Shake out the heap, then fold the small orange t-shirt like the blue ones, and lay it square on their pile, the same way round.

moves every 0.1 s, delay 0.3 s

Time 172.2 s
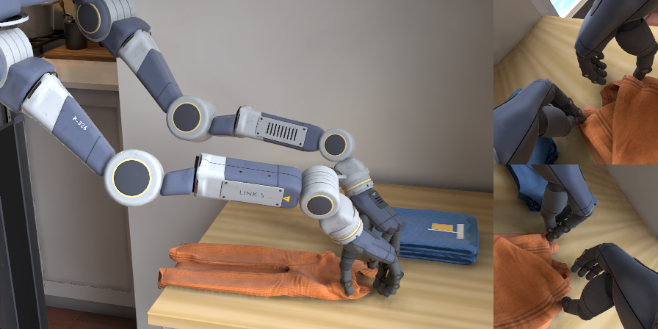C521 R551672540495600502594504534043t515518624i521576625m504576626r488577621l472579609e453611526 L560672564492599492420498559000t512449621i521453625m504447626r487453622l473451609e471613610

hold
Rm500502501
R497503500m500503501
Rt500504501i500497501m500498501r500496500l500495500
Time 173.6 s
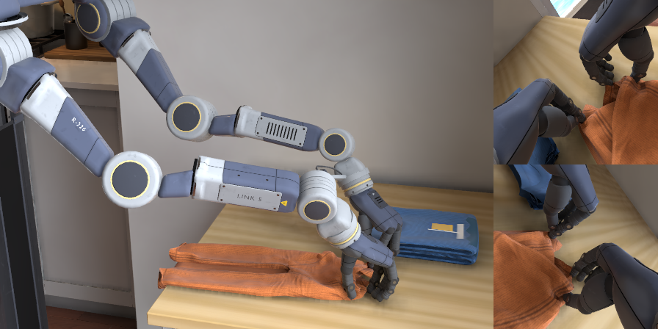C521 R551674540496600502594503534023t515527625i521565626m504565625r488565621l472566609e452612526 L559672564492599492420498559000t512449621i521453625m504447626r487453622l473451609e471613610

R495502499t500505500i500495500m500495500r500495500l500495500
R495502499t500506500i500493500m500495500r500495500l500495500
Rt500506500i500493500m500495500r500495500l500495500
R496503499t500506500i500492499m500495500r500495500l501495500
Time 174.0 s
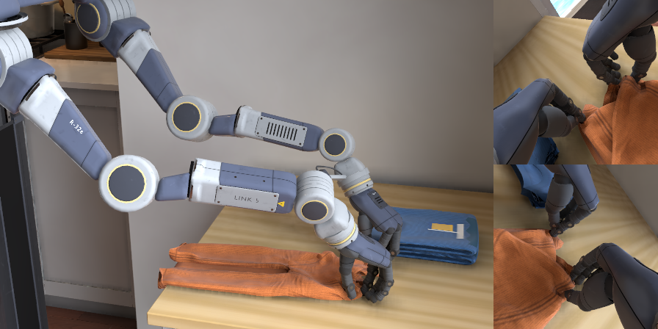C521 R549674540496600502594504534011t515532625i521558626m504559625r488559622l472560609e451613525 L559672564492599492420498559000t512449621i521453625m504447626r487453622l473451609e471613610

Rt500508499i499492498m500495500r500495500l501495500
R496503500t500509499m500495500r500495500l500495500
R497503500t500504499i499497499m500495500r500495500l500496500
Rt501516495i499491497m500497498
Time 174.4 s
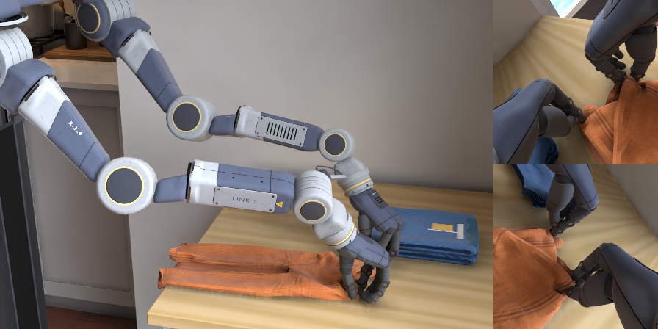C521 R549673540496600502594503534001t515536625i522552626m504553626r487553622l472554609e450614525 L559672564492599492420498559000t512449621i521453625m504447626r487453622l473451609e471613610

Rt503527489i498485494m501495497
Rt504535484i498480491m501494496
hold
Rm500497498
